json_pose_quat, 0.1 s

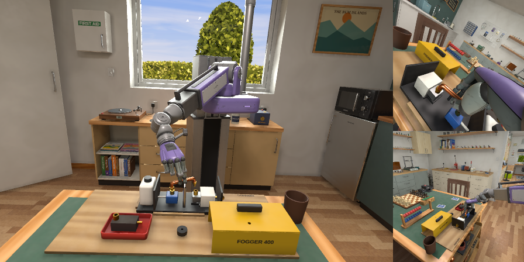R 557 -359 399, 24 15 -96, 97 4 25, 8, tips 16 36 122, 23 60 122, 6 58 124, -8 28 65, -17 31 56. Base. Camera 1175 -510 758, -92 29 -28, 29 96 5
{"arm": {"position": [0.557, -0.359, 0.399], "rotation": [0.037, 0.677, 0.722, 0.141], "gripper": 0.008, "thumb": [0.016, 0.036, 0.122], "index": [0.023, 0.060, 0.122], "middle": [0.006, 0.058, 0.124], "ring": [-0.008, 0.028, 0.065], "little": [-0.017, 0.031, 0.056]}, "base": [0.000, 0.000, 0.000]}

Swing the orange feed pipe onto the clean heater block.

{"arm": {"position": [0.562, -0.359, 0.399], "rotation": [0.054, 0.735, 0.663, 0.135], "gripper": 0.000, "thumb": [0.016, 0.044, 0.119], "middle": [0.006, 0.052, 0.120], "ring": [-0.008, 0.028, 0.064], "little": [-0.016, 0.031, 0.058]}}
